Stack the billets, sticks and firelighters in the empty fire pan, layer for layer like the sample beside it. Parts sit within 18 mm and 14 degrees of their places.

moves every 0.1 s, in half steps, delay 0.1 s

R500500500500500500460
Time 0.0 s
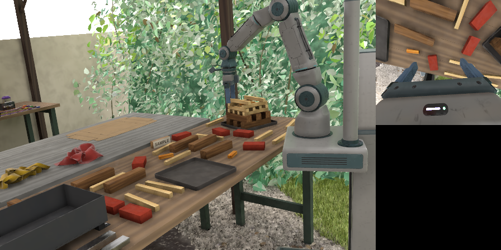C514 R545590712500600500531500595110e600488658

R492490503500500500460
R483472506500498500469
R461470513500492500500
R437484521500480500500
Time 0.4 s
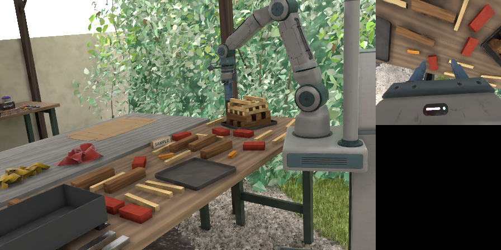C514 R543587713500600500529500596065e600488658

R428504525500470500500
R435516525500464500500
R446524520500462500500
R451530520500462500500
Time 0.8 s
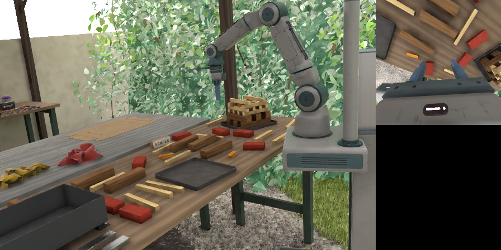C514 R529588718500600500508500600065e591492664

R450536518501462502500
R452538518501462502500
R456538516500460500500
R456538516500460500500
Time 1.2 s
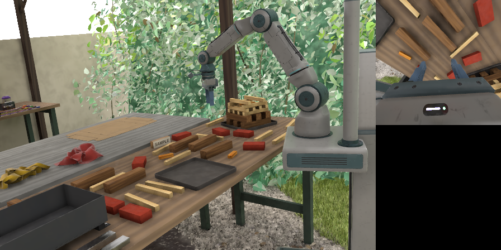C514 R519595722500600500479500598065e582498671

R456538516500462500500
R456538516501462502500
R453540516501462502500
R453538516500462500500
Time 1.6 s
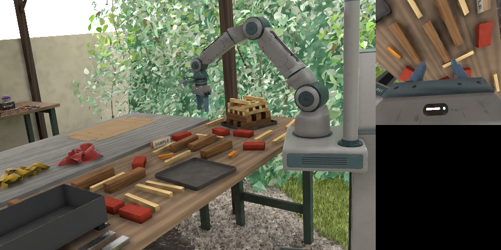C514 R510603725500600500452500588065e575505678

R451536517500462500500
R450534518500462500500
R446530520501464502500
R440528522501470502500
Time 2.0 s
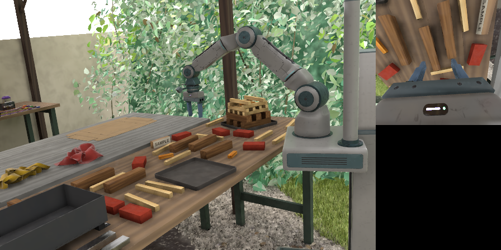C514 R499611729501600500430501571065e567514685

R445522521500480500500
R453514516500490500500
R470506509
hold
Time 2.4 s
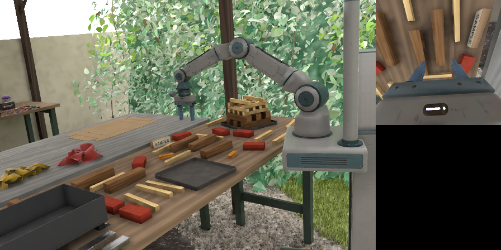C514 R488615733501600499421501562065e560526689

hold
hold
hold
R493518493
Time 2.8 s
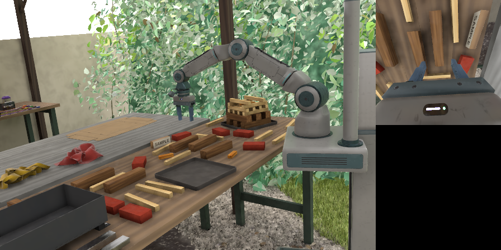C514 R488615733500600500421500562065e559527690

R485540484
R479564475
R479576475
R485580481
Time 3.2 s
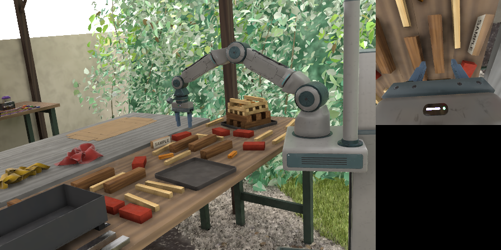C514 R484625729500600500422501562065e556531689

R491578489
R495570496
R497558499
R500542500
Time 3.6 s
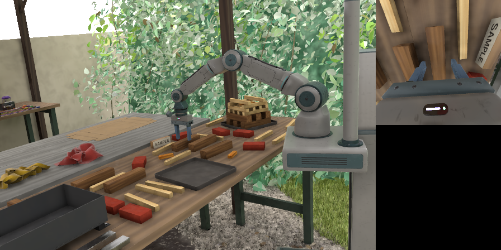C514 R483640727500600500422501562065e551539690

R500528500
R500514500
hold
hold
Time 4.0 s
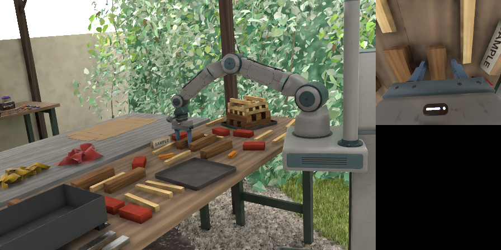C514 R483646727500600500422500562065e550543691

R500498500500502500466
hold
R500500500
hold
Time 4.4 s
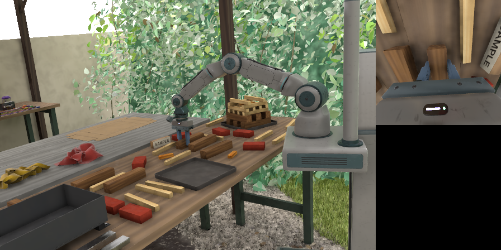C514 R483645727500600500422500563040e550542691

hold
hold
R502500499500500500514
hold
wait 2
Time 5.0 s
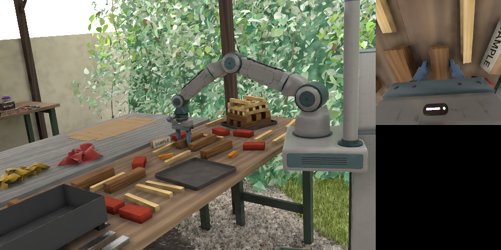C514 R483646727500600500422500563054e550542691

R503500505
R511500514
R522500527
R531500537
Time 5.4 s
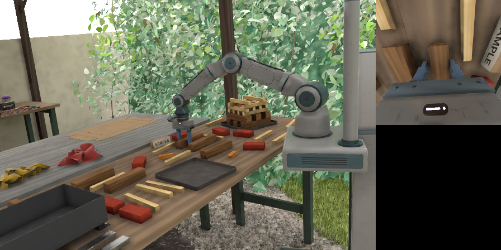C514 R484646729500600500422500563054e550542692

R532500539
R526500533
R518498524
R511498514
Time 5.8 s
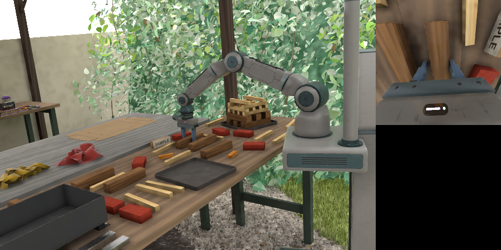C514 R490646736500600500422500563054e554541696

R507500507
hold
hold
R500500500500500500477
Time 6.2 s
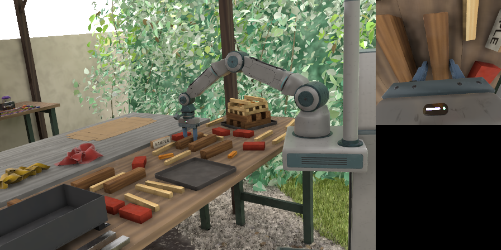C514 R491646738500600500422500563054e555541697

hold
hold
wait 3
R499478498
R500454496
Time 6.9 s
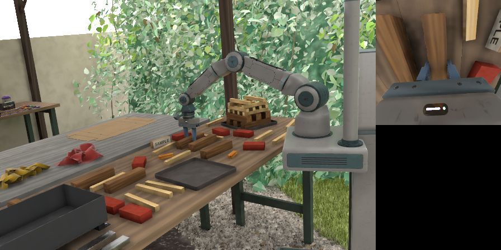C514 R491646738500600500422500563040e555541697

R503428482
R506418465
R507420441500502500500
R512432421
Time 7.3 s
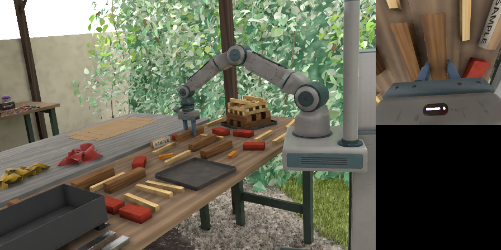C514 R492633734500600500422500563040e558532693

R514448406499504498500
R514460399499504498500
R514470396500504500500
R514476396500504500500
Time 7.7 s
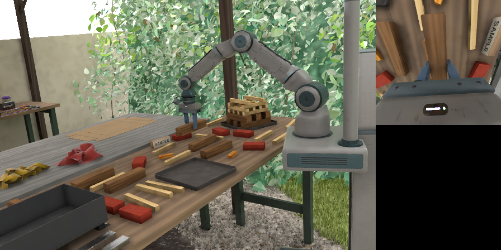C514 R494622715500600500424500565040e562517682

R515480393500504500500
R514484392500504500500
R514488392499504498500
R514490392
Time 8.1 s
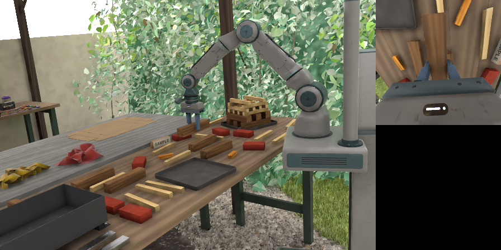C514 R497617693500600501426499567040e566507670

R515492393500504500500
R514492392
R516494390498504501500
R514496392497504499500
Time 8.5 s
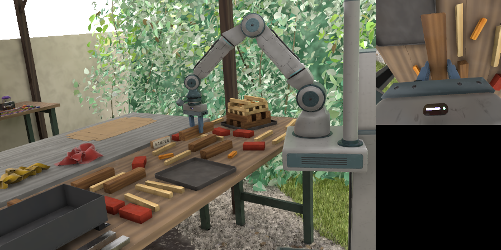C514 R501616670500600501428499569040e569502659

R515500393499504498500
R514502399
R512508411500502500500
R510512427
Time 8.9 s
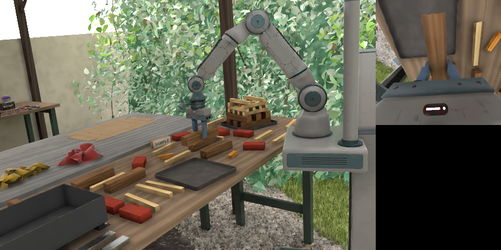C514 R504616648500600500429500571040e570499649

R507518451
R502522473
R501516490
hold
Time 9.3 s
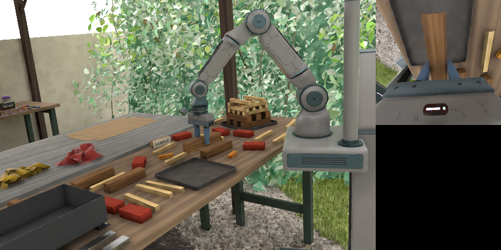C514 R505620636500600500430500571040e568500645

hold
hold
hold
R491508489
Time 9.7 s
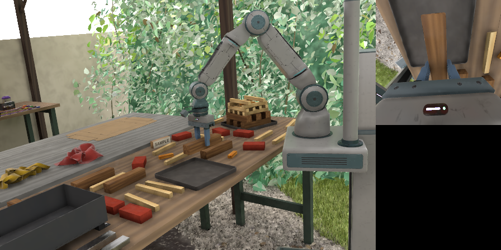C514 R505621636500600500430500571040e568500645

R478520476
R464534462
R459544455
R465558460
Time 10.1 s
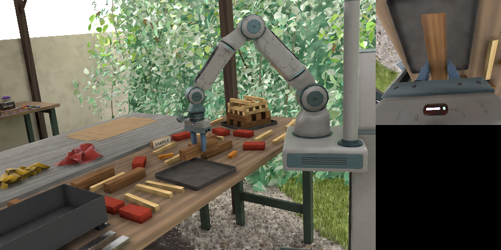C514 R500626630501600500430500571040e563504643

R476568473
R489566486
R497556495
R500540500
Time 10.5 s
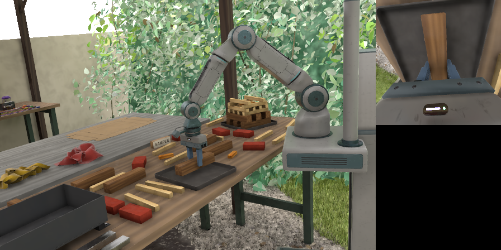C514 R496640625501600500430500571040e552513639

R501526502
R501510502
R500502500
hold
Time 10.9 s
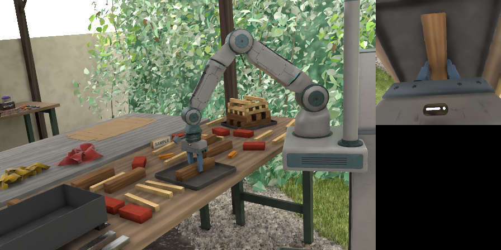C514 R496644625500600500430500571040e549517638

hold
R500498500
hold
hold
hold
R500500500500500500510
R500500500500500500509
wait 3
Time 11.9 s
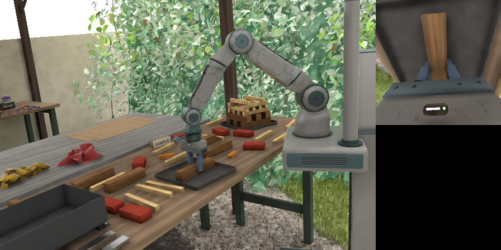C514 R496644625500600500430500571040e549517638

hold
hold
hold
R500480500
R502458503500500500515
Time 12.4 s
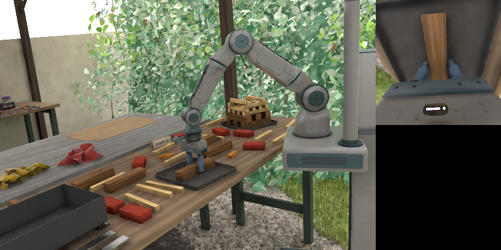C514 R496644625500600500430500571049e549517638

R506440520
R507434541
R511444569
R515458590500498500500
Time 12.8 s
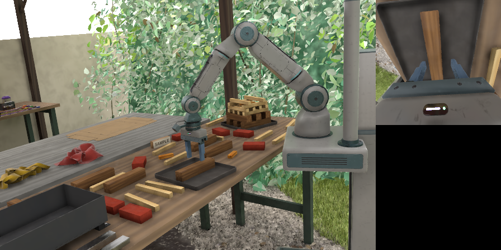C514 R496632631500600500430500571064e555510641

R515470602500496500500
R517474605500496500500
R519478604500496500500
R517480605500496500500
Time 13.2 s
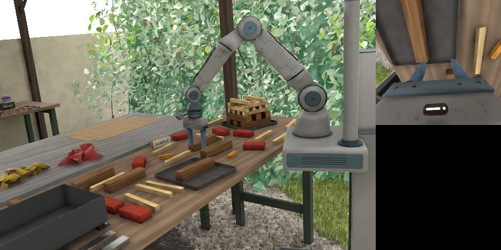C514 R500625652500600500428500570064e562505652

R517482605502496499500
R516484606502496499500
R517484605500496500500
R517484605500496500500
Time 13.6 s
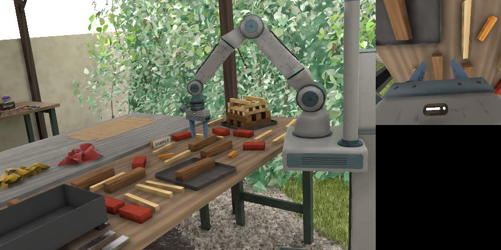C514 R503622674500600500426500567064e567504662

R517484605500496500500
R517486605500496500500
R517486605500496500500
R517488605502496499500
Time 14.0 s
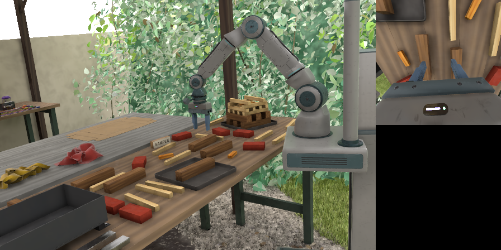C514 R507618697500600500424500565064e571504672

R516490604502496499500
R516490599
R515492587500498500500
R512494575
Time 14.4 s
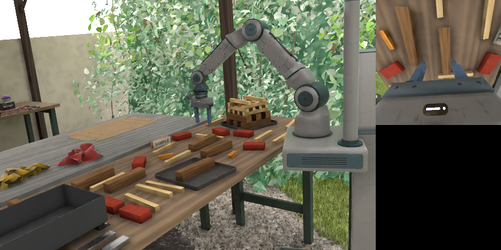C514 R510616718500600500422500563064e574508682

R508498557
R507498541
R504498521
hold
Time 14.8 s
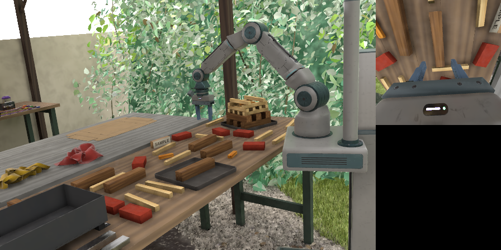C514 R512615729500600500422500563064e575511688

hold
hold
R493520493
R485542484500498500500
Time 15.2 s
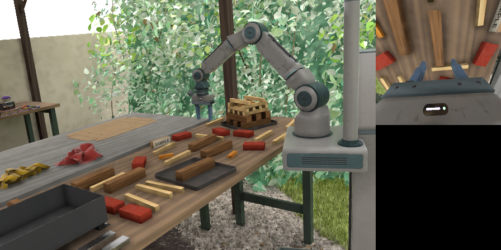C514 R512616729500600500422500563064e575511688

R478564476
R478574476
R485578484
R492576491
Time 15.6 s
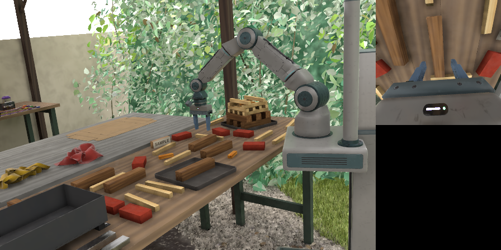C514 R508629725500600500421500562064e569516689

R498568497
R499556498
R500540500
R500528500
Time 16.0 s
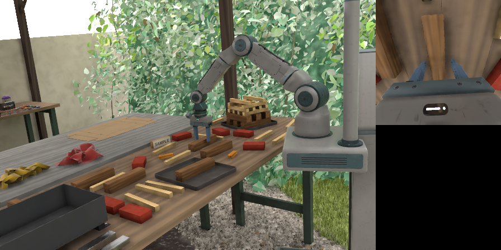C514 R507643724500600500422500562064e564524692

R500514500
R500504500
hold
R500500500500500500466
R500500500
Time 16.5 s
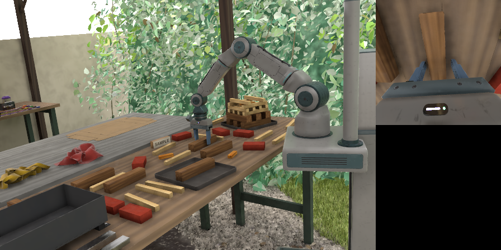C514 R507646724500600500422500562064e563526693

hold
hold
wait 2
R502478499
R501454494
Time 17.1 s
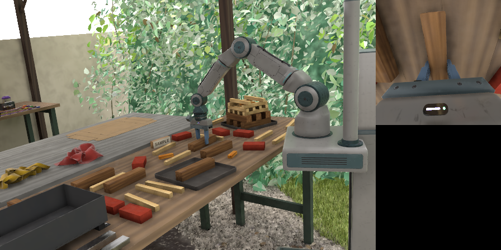C514 R507646724500600500422500562040e563526693

R501430483
R505420466
R507422444500502500500
R510432423500504500500
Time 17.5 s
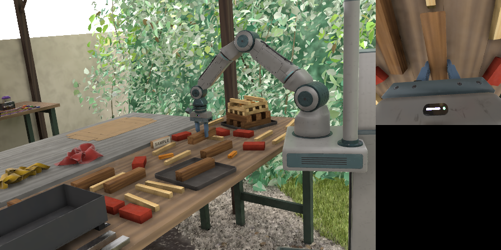C514 R507633721500600500422500562040e567517688

R512448407500504500500
R512460400500504500500
R513470397499504498500
R513474394499504498500
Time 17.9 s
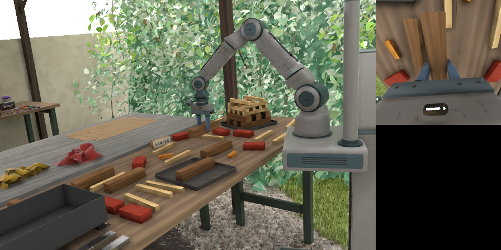C514 R510622702500600501423499564040e572506676

R513480394500504500500
R513484394498504501500
R512488393498504501500
R512490393
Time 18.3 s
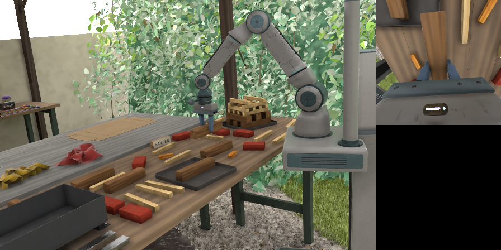C514 R513617680500600500425500567040e576499664

R514492392500504500500
R514492392
R512494393499504498500
R512496393499504498500
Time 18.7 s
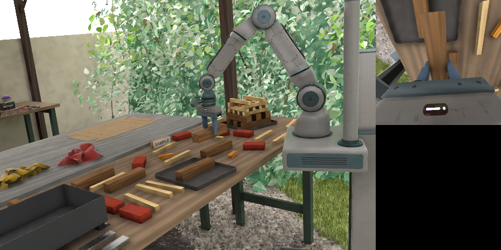C514 R516616657500600500427499569040e578495654

R514502396500504500500
R514504399500504500500
R512508411
R509512428
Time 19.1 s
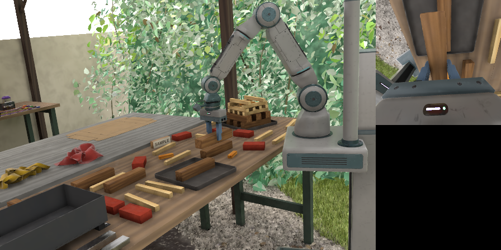C514 R518616635500600501429500571040e579494645

R505518452498500501500
R503520475
R501514490
hold
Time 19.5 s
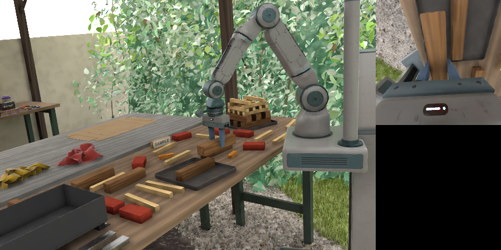C514 R520620624500600500430500571040e576495641

hold
hold
R488508489
R472520475
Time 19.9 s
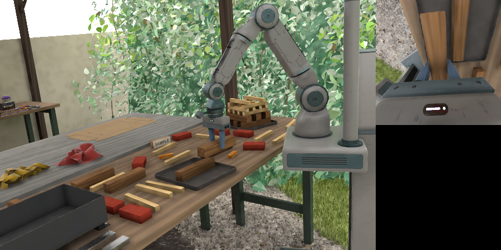C514 R520621623500600500430500571040e575495641

R458534460
R452542455
R458556460
R469568470
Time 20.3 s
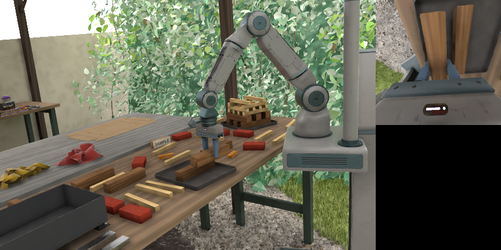C514 R511628615500600500430500571040e566501637

R482568483
R494558494
R500542500
R501528502500500500510
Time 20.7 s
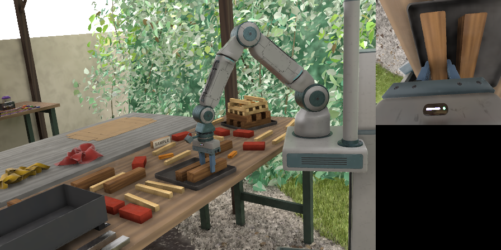C514 R508642612500600500430500571040e555511633

R501512502500500500509
R501504502
hold
hold
hold
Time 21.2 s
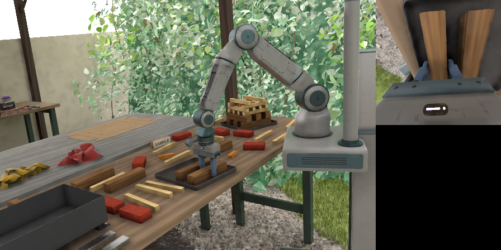C514 R508645612500600500430500571049e553513632

R502476499
R502452503500500500515
R507436522
R512432545
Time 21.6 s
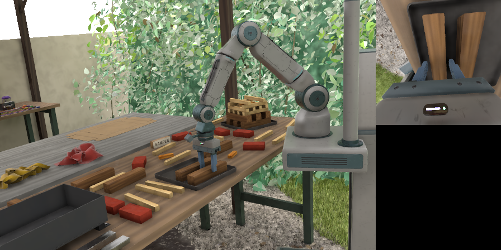C514 R508638613500600500430500571064e556510633

R516440570
R522454590
R525466603
R526472607
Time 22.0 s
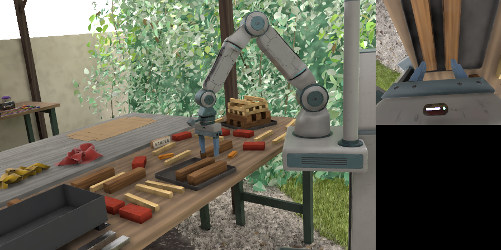C514 R512627628500600500430500571064e566502642

R527474606
R527474606
R526476607500498500500
R526478607
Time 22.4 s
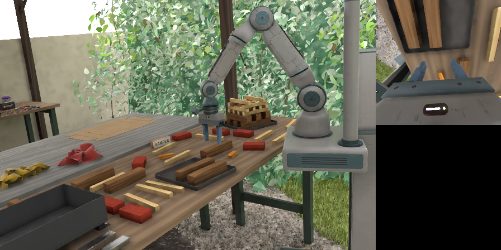C514 R517621651500600500430500571064e575497652

R527480606
R527480606
R524482605
R525486603502498499500
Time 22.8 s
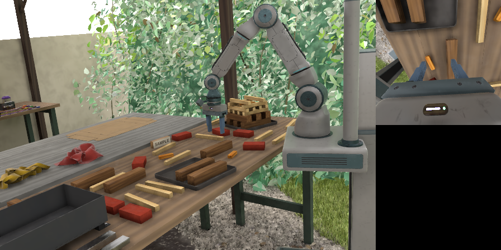C514 R523617673500600499429500570064e582495661

R522490590
R519492578
R514496560
R511498543
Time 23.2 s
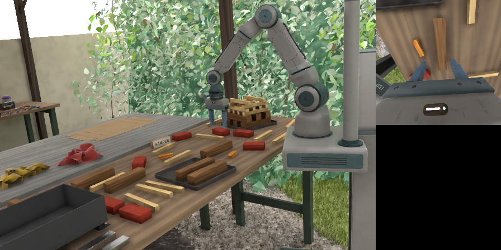C514 R527615692500600500428500570064e586495667

R505498523
hold
R500500500
hold
R499504498
